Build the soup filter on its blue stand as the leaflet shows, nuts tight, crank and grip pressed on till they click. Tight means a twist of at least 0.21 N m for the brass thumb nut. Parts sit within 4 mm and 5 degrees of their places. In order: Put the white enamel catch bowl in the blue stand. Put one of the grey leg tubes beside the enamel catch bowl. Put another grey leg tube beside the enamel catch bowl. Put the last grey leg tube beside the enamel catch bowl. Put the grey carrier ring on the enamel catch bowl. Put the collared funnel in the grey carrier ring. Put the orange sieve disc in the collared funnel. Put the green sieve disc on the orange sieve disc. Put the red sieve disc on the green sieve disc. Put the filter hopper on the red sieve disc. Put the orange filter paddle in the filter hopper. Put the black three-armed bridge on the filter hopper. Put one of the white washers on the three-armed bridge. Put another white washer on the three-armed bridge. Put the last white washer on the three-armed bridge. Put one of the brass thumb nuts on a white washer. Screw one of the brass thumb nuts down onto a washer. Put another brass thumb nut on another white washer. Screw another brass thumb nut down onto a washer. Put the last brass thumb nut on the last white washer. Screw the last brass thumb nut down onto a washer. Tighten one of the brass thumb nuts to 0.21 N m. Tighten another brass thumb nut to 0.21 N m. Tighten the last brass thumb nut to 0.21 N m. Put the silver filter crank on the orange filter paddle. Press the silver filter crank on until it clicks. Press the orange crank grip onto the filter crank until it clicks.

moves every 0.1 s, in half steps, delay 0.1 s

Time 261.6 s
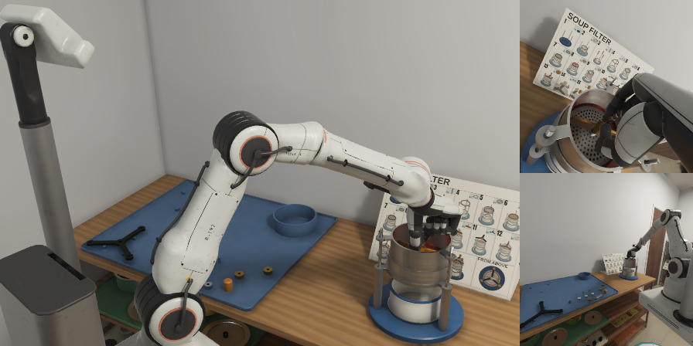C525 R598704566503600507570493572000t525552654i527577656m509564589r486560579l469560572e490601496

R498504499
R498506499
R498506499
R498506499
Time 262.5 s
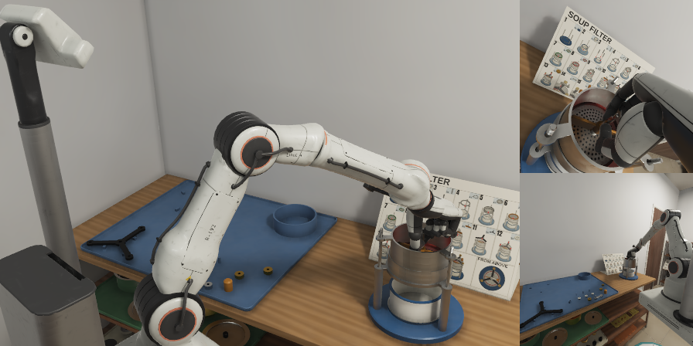C525 R598706567503600507570493571000t525552654i527577656m509564589r486560579l469560572e491602497

hold
R498498499500500500500
hold
hold
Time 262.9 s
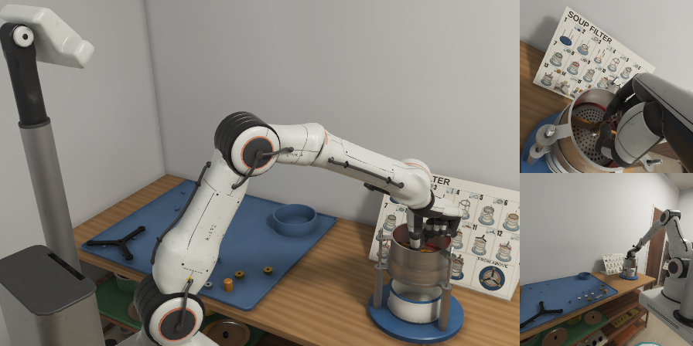C525 R598705567502600507570493571000t525552654i527577656m509564589r486560579l469560572e490602497

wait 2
Rt502508497i501492496
Rt501503499i500496498
Rt500499500i500501500
Rt500499500
Rt500498500i500502500
Rt500498500i500502500
Rt500496500i500505500m500500501r500500501l500500501
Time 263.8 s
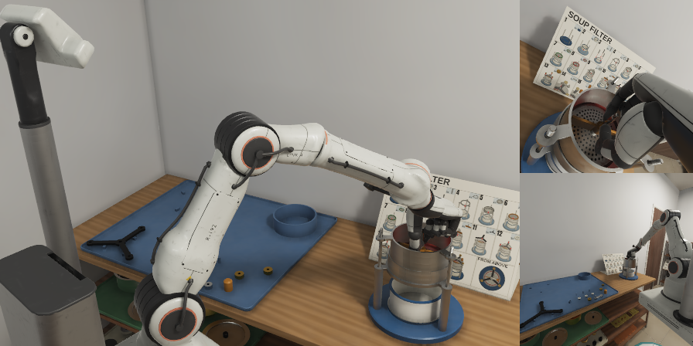C525 R598706567502600507570493571001t525550654i527580657m509564589r486560579l469560572e491602497

Rt500490501i499511500m500499507r500496504l500500504
Rt500493500i498510500m500499508r500497509l501497507
Rt500497500i498506500m500500508r500499506l502496508
Rm500499508r500500504
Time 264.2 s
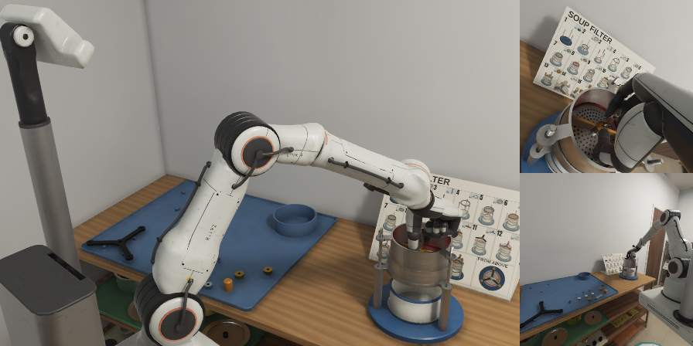C525 R598706567502600507570493571014t525542654i526591657m509563597r486557586l469558578e491602497

Rm500499507r500500503l500500502
Rm500499505r500500503l500500503
Rr500500503
Rr500500503
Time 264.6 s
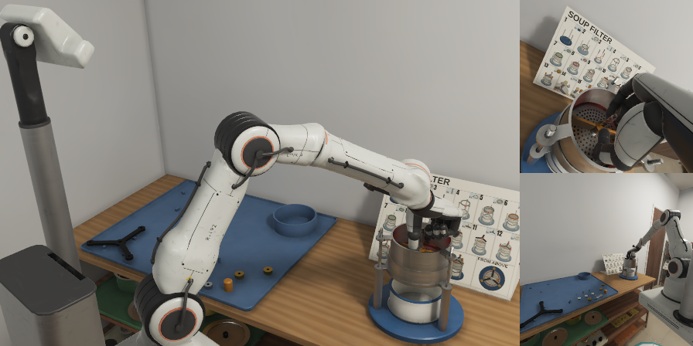C525 R598706567502600507570493571013t525542654i525591657m509562605r486557591l469556583e491602497

R499494497r500500503
R499488497
R498476499
R498468499l501499501
